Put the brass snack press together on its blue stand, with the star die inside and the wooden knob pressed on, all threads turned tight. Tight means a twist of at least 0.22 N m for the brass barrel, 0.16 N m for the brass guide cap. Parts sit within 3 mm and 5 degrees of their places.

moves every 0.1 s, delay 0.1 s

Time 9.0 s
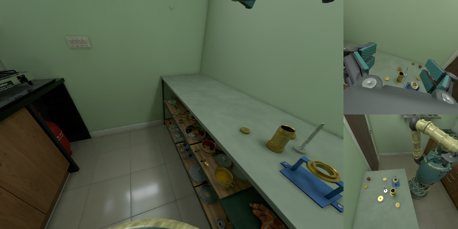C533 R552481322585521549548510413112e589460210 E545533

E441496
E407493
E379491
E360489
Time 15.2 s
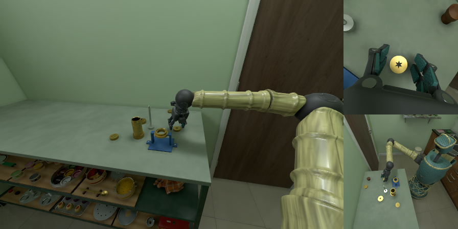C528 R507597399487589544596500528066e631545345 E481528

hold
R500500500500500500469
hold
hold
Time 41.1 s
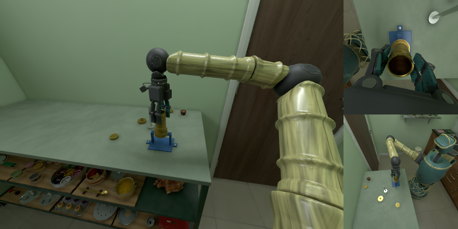C528 R488564364500600500537500593059e606524352 E481528

R499500500500447500500e498517510
R500499499500447500500
R500500499500447500500
R500500499501447500500e497518510
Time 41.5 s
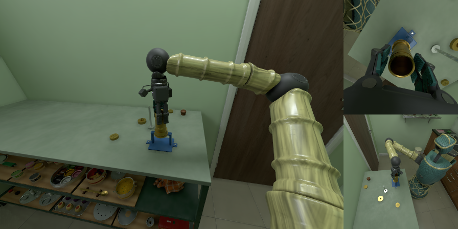C528 R488564364500600500460500592059e605531356 E481528

R499500500501447500500
R499501500500447500500
R499500500500447500500
R500500499500454499500e499501501
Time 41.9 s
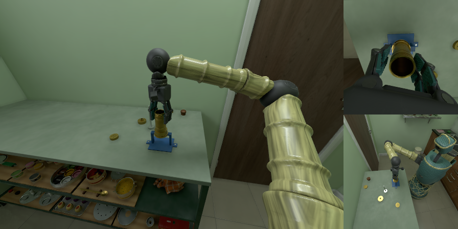C528 R488564364499600500407499536059e604538360 E481528

R500500500500463499480e503484492
R500499499500478500500e504483491
R500499499500493500500
R502499499500510500500
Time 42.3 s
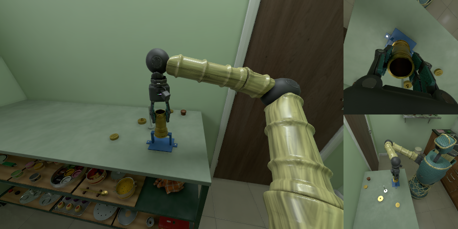C528 R488564364500600500402500483049e605535358 E481528

R502499499500524500500
R502499500500538500500
R502499500500548500500
R502499500500553500500
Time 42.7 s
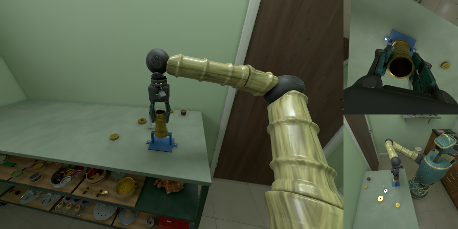C528 R488564364500600500401500513049e605531356 E481528

R502499500500554500500
R502499500500554500500e502485490
R502499500500554499500
R502499500499554499500
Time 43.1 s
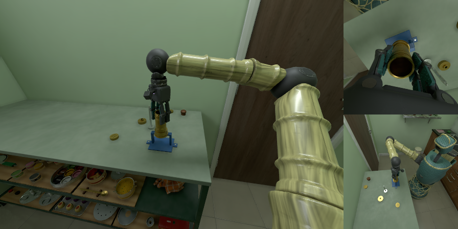C528 R488564364499600500438499579049e606524352 E481528

R502499500499554500500
R502499500499554500500e501484489
R502499501499555499500
R503499501499555499500
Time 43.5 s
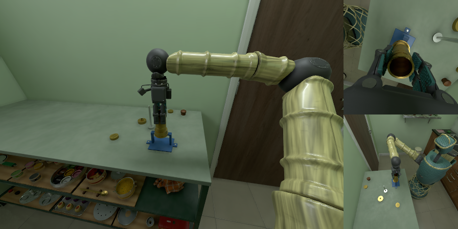C528 R487564364499600501511500599049e607517347 E481528

R503499501499554500500
R503499501499554500500
R503499501499554500500e498483487
R503499501499549500500
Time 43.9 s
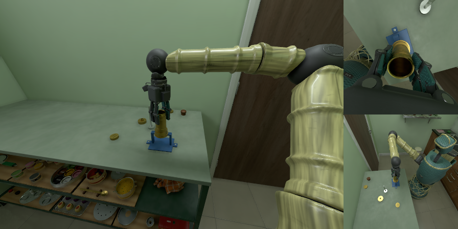C528 R487564364499600500578500562049e606508341 E481528

R503499501500542500500
R503499501500535500500
R503499501500529500500
R503499501500523500500
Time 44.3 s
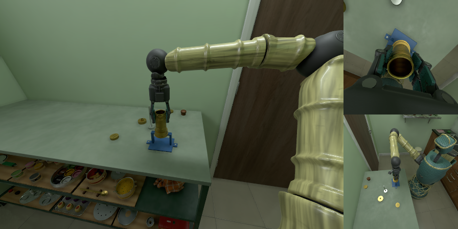C528 R487564364499600500600501506049e605502337 E481528

R503499501500519499500
R503499501500513499500
hold
hold
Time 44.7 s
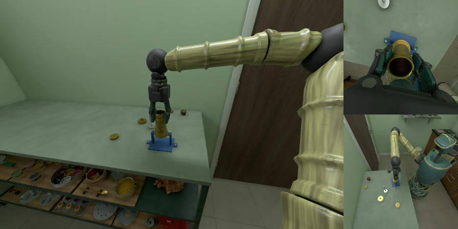C528 R487564364499600500598501482049e604499334 E481528

R501500500500500500500
hold
hold
hold
R500500500
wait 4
R500500500500500500518
hold
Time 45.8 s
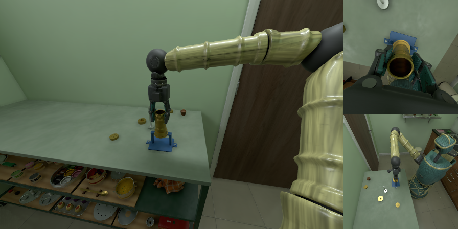C528 R487564364499600500598501481049e604499334 E481528

hold
hold
hold
hold
R500497500
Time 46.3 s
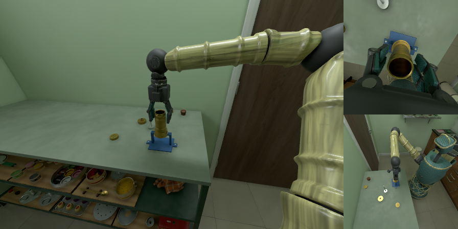C528 R487564364499600499598501481067e604499334 E481528

R502491500500502499500
R503482500
R501473500
R499466502502499500500
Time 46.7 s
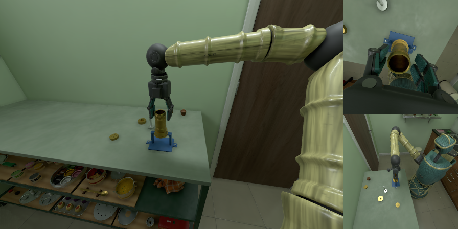C528 R488559364500600499598500480067e604497333 E481528

R496465504505496499500
R493469509508492498500
R488479517511489498500
R483491524513487499475
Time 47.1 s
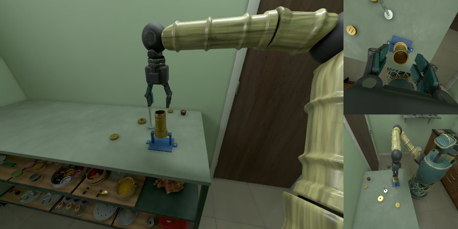C528 R486545367501600508599500488067e602493329 E481528

R481502527513486499500
R481509527513486500500
R482514526514486501500
R484518524514486502500e500510511
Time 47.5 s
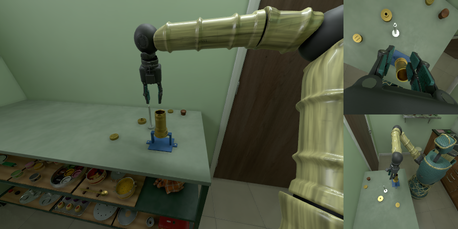C528 R478546378498596526600500508042e596491331 E481528

R486521522513487503500
R489522520512488503500
R492520516509491502500
R494515510506494502500
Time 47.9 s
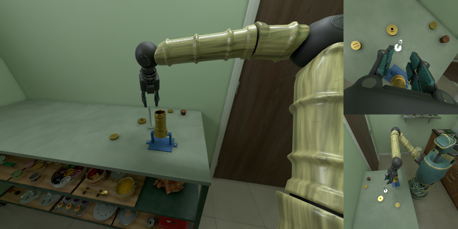C528 R472555388489590542597500526042e596496335 E481528

R496510506
R499505502501499501500
hold
hold
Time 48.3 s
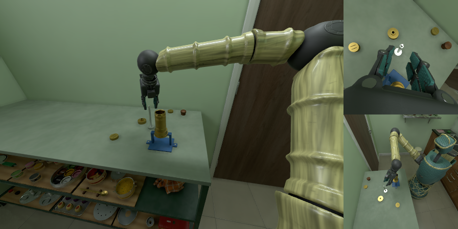C528 R471559390486588545595500530042e596498337 E481528

hold
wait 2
R498504502
R496510505
R495519509
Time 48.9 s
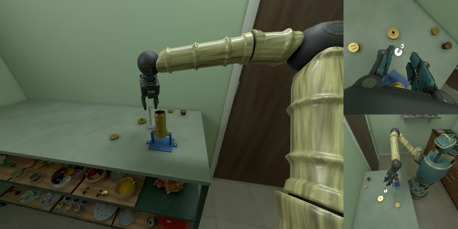C528 R471560391485588545595501530042e596498338 E481528

R495524512
R495525513
R496521511
R497514507
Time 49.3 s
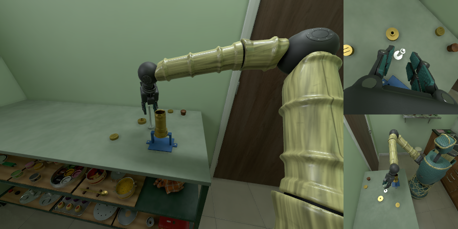C528 R469569396486588545595500530042e593501341 E481528

R499509504
hold
R500501500
R500500499500500500460
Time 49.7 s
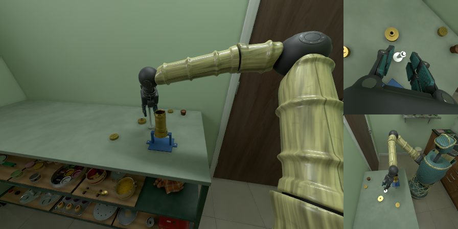C528 R468573397486588545595501530042e592502343 E481528

R500500500500500500460
R500500500500500500460
R499499500500500500471
hold
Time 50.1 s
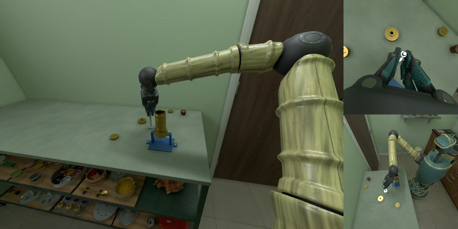C528 R468573397485588545595501530011e592502343 E481528

hold
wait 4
R500498499
hold
hold
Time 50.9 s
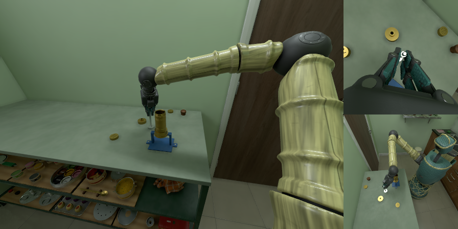C528 R468573397486588545595501530011e592502343 E481528

hold
R500494500
R500487499
R500474499
R500463499501499500500
